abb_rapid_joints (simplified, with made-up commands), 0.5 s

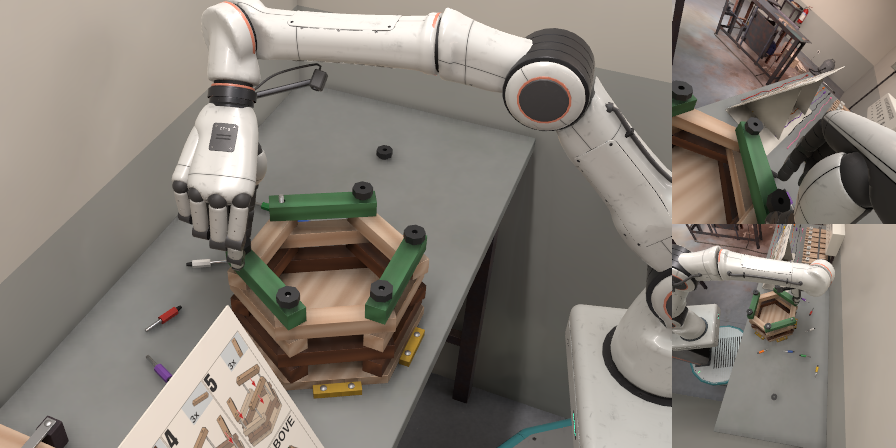R joints 9 36 60 3 112 -138, 682 41 182, 0 6 -100, -1 100 6, 26, tips 15 32 177, 22 96 178, 9 62 105, -14 57 94, -30 56 85. Torso joints 404. Base. Camera 423 879 969, 11 -75 -65, -99 -15 0
MoveAbsJ [9.4,35.7,60.1,3.1,111.8,-137.9], v10, fine, tool0;
g_MoveTo 25.7;
Set_thumb [14.9,31.8,177.2];
Set_index [21.7,95.7,178.4];
Set_middle [9.0,61.8,105.2];
Set_ring [-13.8,56.8,93.9];
Set_little [-30.2,55.9,84.5];
Set_torso [404.4];
Set_base [0.0,0.0,0.0];

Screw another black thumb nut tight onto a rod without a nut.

MoveAbsJ [9.6,32.5,65.1,3.7,110.2,-138.2], v40, fine, tool0;
g_MoveTo 20.0;
Set_thumb [22.3,37.8,176.5];
Set_index [21.4,95.2,178.3];
Set_middle [8.8,62.0,104.7];
Set_ring [-13.9,56.9,93.3];
Set_little [-30.6,55.9,84.0];
Set_base [0.0,0.1,0.0];
